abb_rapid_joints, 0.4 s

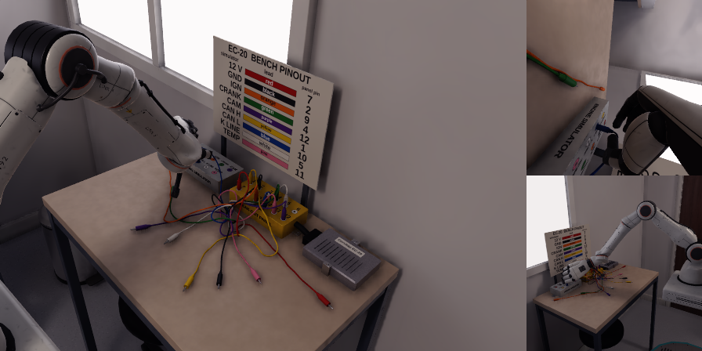R joints -13 47 96 -43 -45 -26, 813 276 84, 86 8 -50, -9 100 0, 5, tips 24 48 154, 25 86 157, 9 62 105, -14 57 94, -30 56 84. Torso joints 582. Base. Camera 57 -570 778, 65 51 -57, 65 -76 6
MoveAbsJ [-12.6,46.6,95.6,-43.0,-44.7,-26.4], vmax, fine, tool0;
g_MoveTo 4.8;
Set_thumb [24.4,47.7,154.5];
Set_index [25.2,85.9,156.8];
Set_middle [8.9,61.6,105.5];
Set_ring [-13.9,56.7,93.7];
Set_little [-30.4,55.9,84.0];
Set_torso [582.2];
Set_base [0.0,0.0,0.0];

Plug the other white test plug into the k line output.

MoveAbsJ [-11.1,40.8,102.0,-48.0,-47.6,-17.9], vmax, fine, tool0;
g_MoveTo 4.4;
Set_thumb [24.6,47.6,154.3];
Set_index [25.2,85.0,156.5];
Set_middle [8.7,61.9,106.0];
Set_little [-29.5,55.9,85.1];
Set_base [0.0,-0.2,0.0];
